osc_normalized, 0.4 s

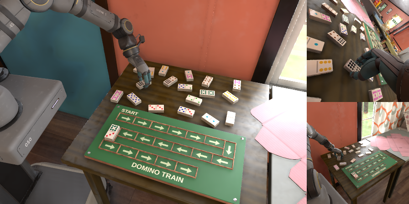R 416 344 24, 0 0 -100, 73 -68 0, 23, tips 12 21 104, 18 57 106, 3 58 105. Base. Camera 610 -351 637, -15 69 -71, 98 20 -2

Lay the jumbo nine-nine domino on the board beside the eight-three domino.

[-0.026, -0.262, 0.178, 0.001, -0.003, -0.333, 0.79, 0.000, 0.000, 0.000, 0.000, 0.000, 0.000, 0.000, 0.000, 0.000, 0.000, 0.000, 0.000]
